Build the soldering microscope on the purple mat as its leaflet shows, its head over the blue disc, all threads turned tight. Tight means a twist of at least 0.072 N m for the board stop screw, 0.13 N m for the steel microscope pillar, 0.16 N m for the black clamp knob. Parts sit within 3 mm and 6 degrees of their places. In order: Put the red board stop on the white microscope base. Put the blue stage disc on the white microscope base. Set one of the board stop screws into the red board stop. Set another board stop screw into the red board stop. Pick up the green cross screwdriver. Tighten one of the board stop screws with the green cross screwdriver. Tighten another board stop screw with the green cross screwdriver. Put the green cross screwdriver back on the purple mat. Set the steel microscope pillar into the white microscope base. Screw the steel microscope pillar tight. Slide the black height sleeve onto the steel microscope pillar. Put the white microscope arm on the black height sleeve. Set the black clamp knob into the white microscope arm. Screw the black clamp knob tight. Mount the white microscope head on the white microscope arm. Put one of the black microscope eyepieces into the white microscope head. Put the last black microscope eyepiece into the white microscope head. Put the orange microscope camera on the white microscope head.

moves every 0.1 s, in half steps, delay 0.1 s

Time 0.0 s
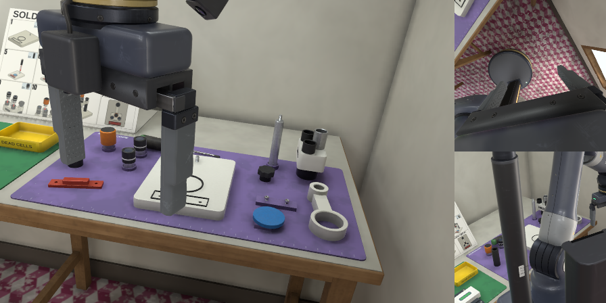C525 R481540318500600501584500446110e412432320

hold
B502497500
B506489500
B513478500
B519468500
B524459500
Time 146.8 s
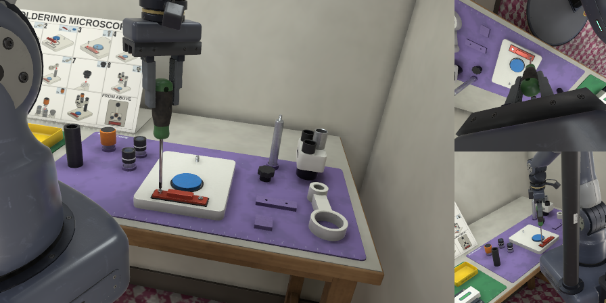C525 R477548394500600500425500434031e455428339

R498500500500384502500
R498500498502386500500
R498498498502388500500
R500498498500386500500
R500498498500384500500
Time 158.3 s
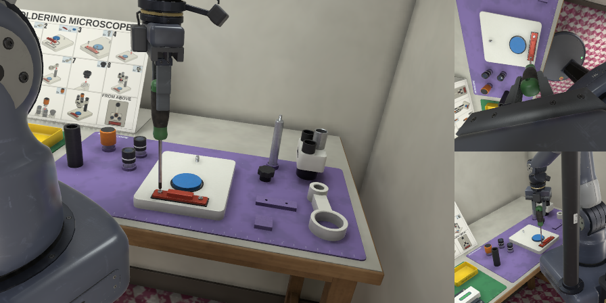C525 R476549394500600500542500409031e455428339

R500498498500386500500
R498500496500388500500
R500500496500386500500
R500498496500386500500
R502498498500386500500
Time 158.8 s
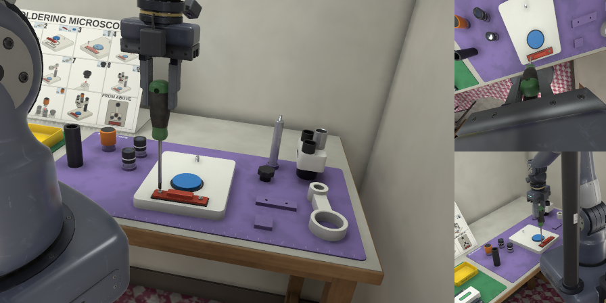C525 R476549393499600500600501494031e455428339

R502500498500386500500
R502500498500388500500
R502500496500386500500
R502498496500386500500
R502498498500394500500
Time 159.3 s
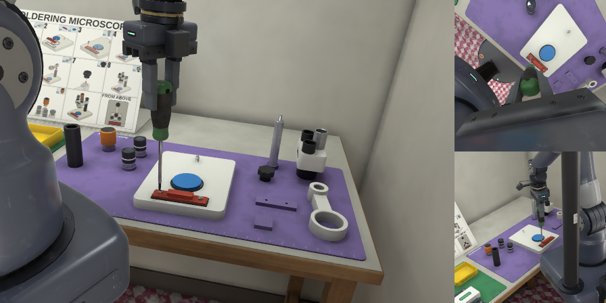C525 R476549393499600500553501585031e455428339

R502504500500434500500
R502508500
R500508498502496500500
R500506498502508500500
R500504498500548500500
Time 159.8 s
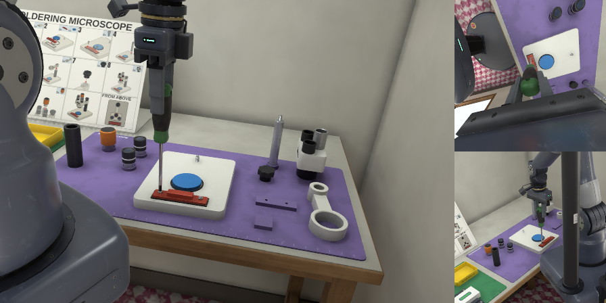C525 R477550393499600500516500599031e456429340

R498504500500592500500
R498504500500610500500
R498504500500614500500
R500504500500616502500
R500504500500616502500
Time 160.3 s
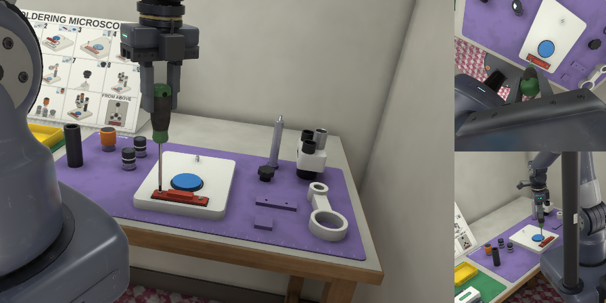C525 R476550393500600500586500551031e455429340

R500504502500616500500
R498504502500616500500
R500504502500616500500
R500504500502614500500
R502504500502616500500
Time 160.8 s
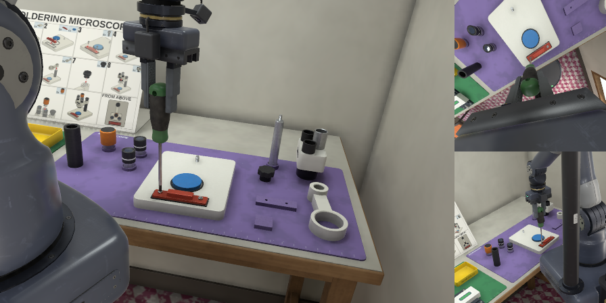C525 R476550393500600500586500449031e456429341

R502504500502614500500
R502504502500616502500
R502504500500614500500
R502504500500616500500
R502504500502616500500
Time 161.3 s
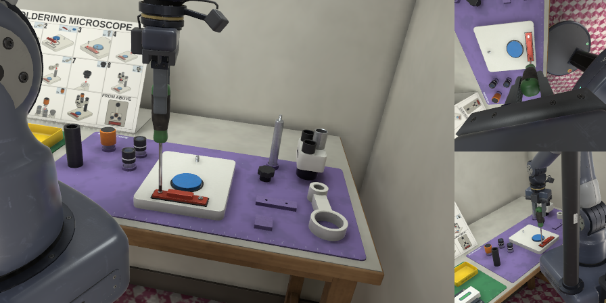C525 R477550394500600500497500400031e456429341

R502504498502614500500
R502504498502614500500
R502504498500618500500
R502504498500616500500
R502504498500616500500
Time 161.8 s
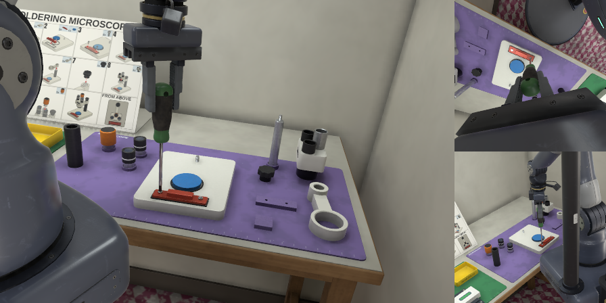C525 R477550393499600500411499455031e456429341

R502504498500608500500
R500504498500570500500
R500504498500526500500
hold
hold
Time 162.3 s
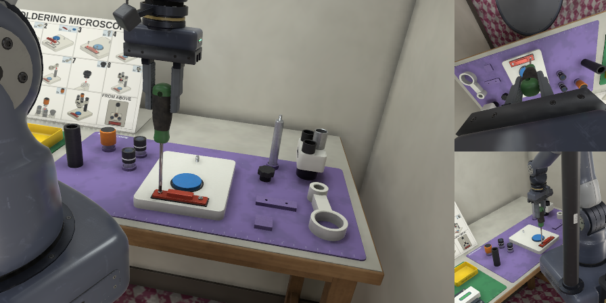C525 R477550393499600500401499515031e456429341

R500496500
R500490500500494500500
R500490500500454500500
R500496500500410500500
R500498500502388500500
R500498500502386500500
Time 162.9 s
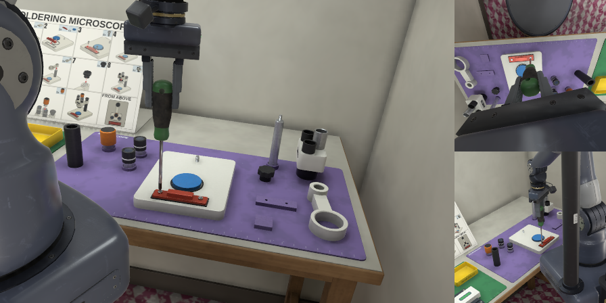C525 R477549393499600500402499481031e456429340

R500498500500386500500
R500500500500386500500
R498500500500386500500
R498498498500388500500
R498498498500386500500
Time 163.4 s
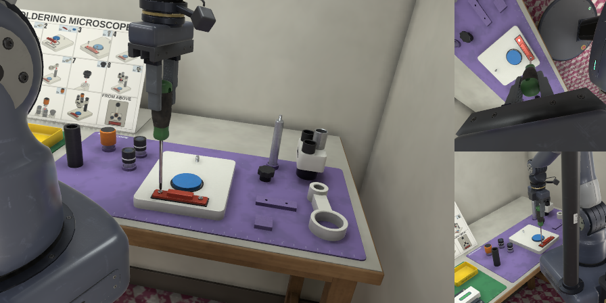C525 R477549394499600500469500405031e455429340

R498500498500386500500
R500500498500388500500
R500498498500386500500
R500498498500386500500
R498500498500386500500
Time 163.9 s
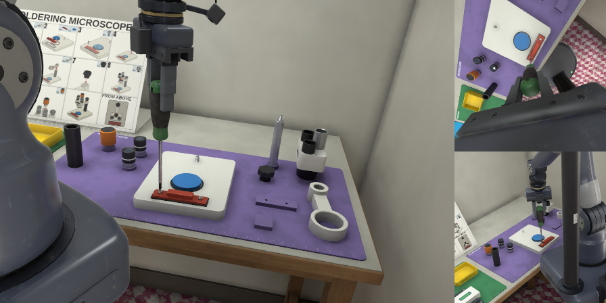C525 R476549394499600500569501427031e455428339

R500500496500386500500
R500498496500388500500
R502498496500386500500
R502500498500386500500
R502500498500386500500
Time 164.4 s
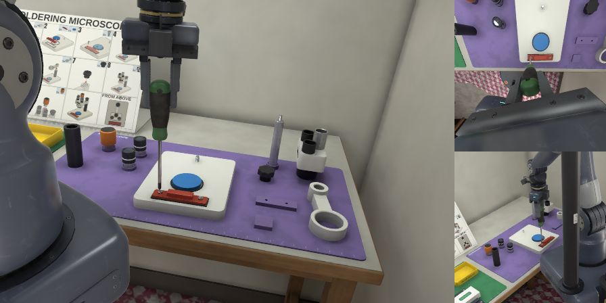C525 R476549393499600500597501526031e455428339

R502498498500386500500
R502498498500388500500
R502500498502394500500
R502504498502434500500
R502506498500476500500
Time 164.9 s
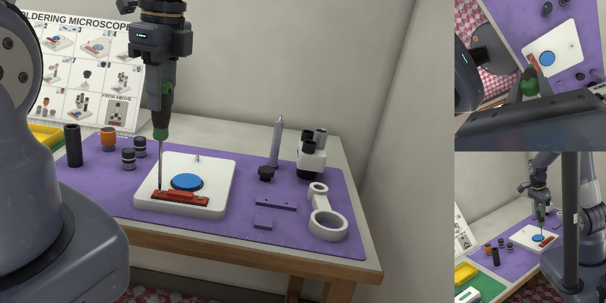C525 R477549393499600500526500597031e455428339

R500508498
R500506500500508500500
R500504500500548500500
R498504500500590500500
R498504500500612500500
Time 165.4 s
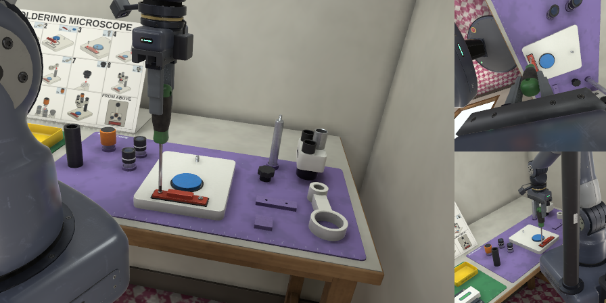C525 R477550393499600500529500596031e456429340

R498504500500616500500
R500504500500616500500
R500504500500614500500
R500504500500616500500
R500504500500614500500
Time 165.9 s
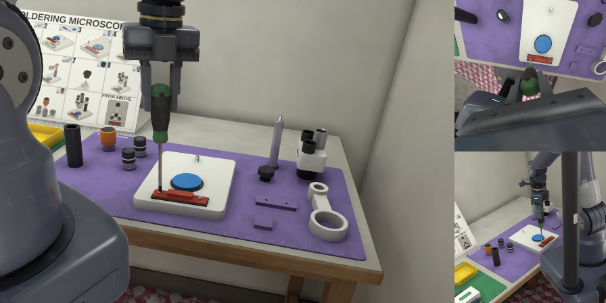C525 R476550393500600500598500521031e456429340

R500504500500616500500
R500504500500616500500
R502504500500618500500
R502504500500616500500
R502504500500614500500
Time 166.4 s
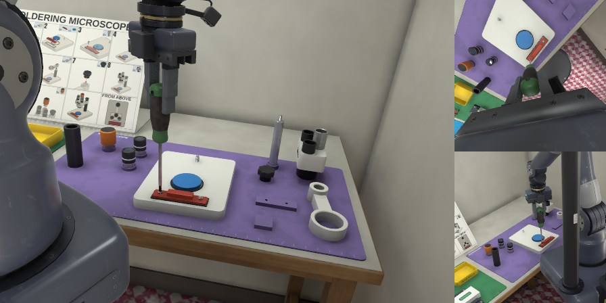C525 R476550394500600500566500425031e456429341

R502504500500616500500
R502504500502616500500
R502504498502618500500
R502504498500618500500
R502504500500618500500
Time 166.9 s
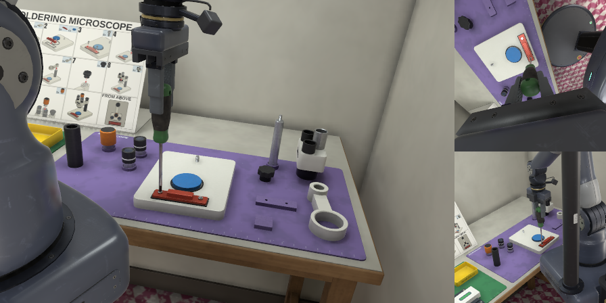C525 R477550394500600500466500406031e456429341

R502504498500616500500
R502504498502614500500
R502504498502616500500
R500504498500608500500
R500504498500568500500
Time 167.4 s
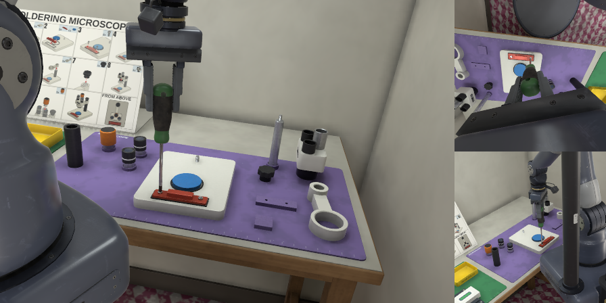C525 R477550393499600500401499485031e456429341

hold
hold
R500504500500502500500
hold
hold
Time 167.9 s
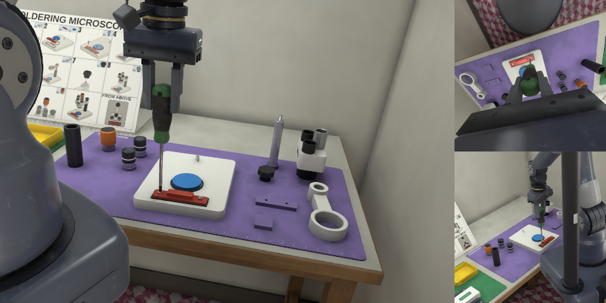C525 R477550393499600500401499515031e456429341

R502496498
R502490498502492500500
R500490500500450500500
R498496500500406500500
R500498502500386500500
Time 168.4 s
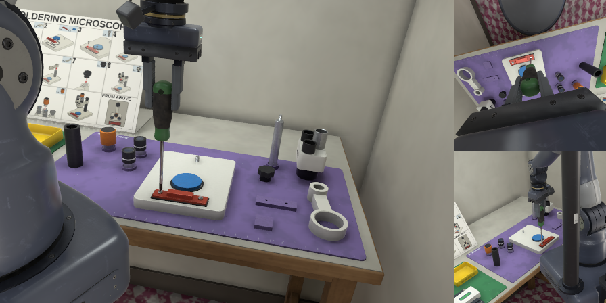C525 R477549393499600500400499500031e456429340

R500498500500382500500
R500500500500382500500
R498500500500380500500
R498498500500380500500
R498498498500380500500
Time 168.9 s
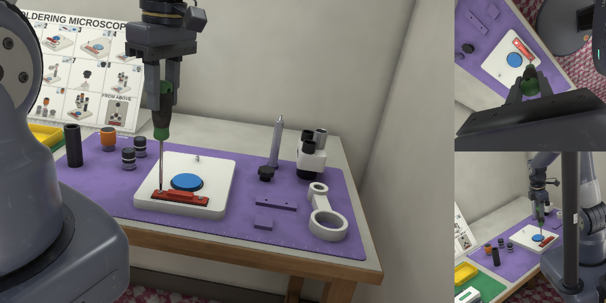C525 R477549394500600500455500411031e455429340

R498500498500382502500
R498500498500380502500
R500498498500380500500
R500498498500380500500
R500500496500382500500
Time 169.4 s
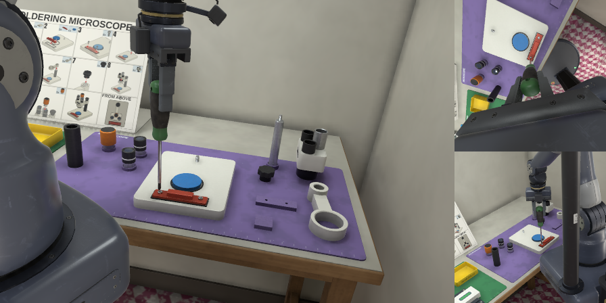C525 R476549394499600500561501421031e455429340

R500500496500392500500
R500504498500432500500
R500508498500474500500
R500508498
R500506498500508500500
